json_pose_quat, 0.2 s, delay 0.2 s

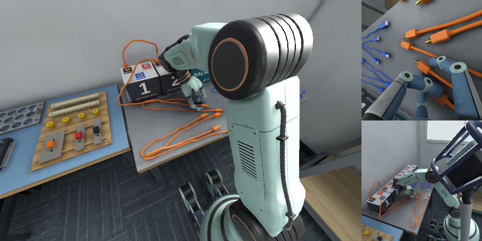R 417 -93 21, -44 -47 -77, 52 56 -64, 36, tips 0 29 102, 22 12 146, -21 12 146. Base. Camera 87 180 448, 54 -24 -81, -41 -91 0
{"arm": {"position": [0.417, -0.093, 0.021], "rotation": [0.124, -0.344, -0.875, 0.318], "gripper": 0.036, "thumb": [0.000, 0.029, 0.102], "index": [0.022, 0.012, 0.146], "middle": [-0.021, 0.012, 0.146]}, "base": [0.000, 0.000, 0.000]}

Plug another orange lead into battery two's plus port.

{"arm": {"position": [0.417, -0.093, 0.026], "index": [0.021, 0.015, 0.146], "middle": [-0.020, 0.014, 0.147]}}
